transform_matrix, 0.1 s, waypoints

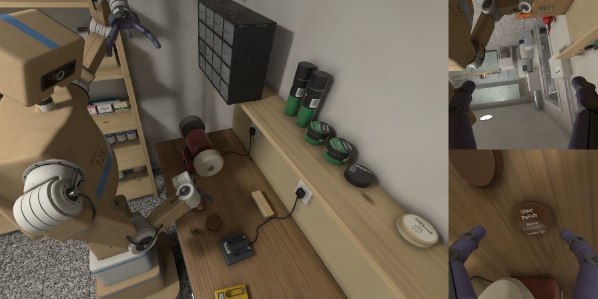R 415 -88 66, 30 16 -94, -88 43 -21, 101, tips 0 -59 146, 0 59 147. L 271 116 701, 8 -86 -50, 99 4 9, 126, tips 0 75 146, 0 -74 147. Camera 246 -656 958, 32 66 -68, 92 -38 7
right matrix: -0.375 -0.876 0.303 0.415 -0.886 0.434 0.159 -0.088 -0.271 -0.209 -0.939 0.066; gripper: 0.101; thumb: 0.000 -0.059 0.146; index: 0.000 0.059 0.147
left matrix: 0.062 0.995 0.079 0.271 0.501 0.038 -0.864 0.116 -0.863 0.094 -0.496 0.701; gripper: 0.126; thumb: 0.000 0.075 0.146; index: 0.000 -0.074 0.147

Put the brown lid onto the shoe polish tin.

right matrix: -0.284 -0.920 0.270 0.410 -0.931 0.332 0.149 -0.076 -0.227 -0.209 -0.951 0.067; index: 0.000 0.058 0.147
left matrix: 0.063 0.995 0.080 0.271 0.501 0.037 -0.864 0.117 -0.863 0.095 -0.496 0.701
